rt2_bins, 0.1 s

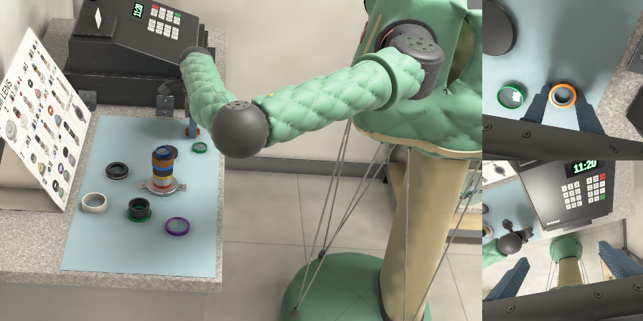R 637 -89 471, 0 0 -100, 0 -100 0, 110. L 607 136 15, 0 0 -100, 7 -100 0, 41. Camera 501 1866 1214, -2 -80 -60, -100 -4 8

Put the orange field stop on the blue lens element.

0 128 128 128 128 128 128 0 128 128 129 128 128 129 166
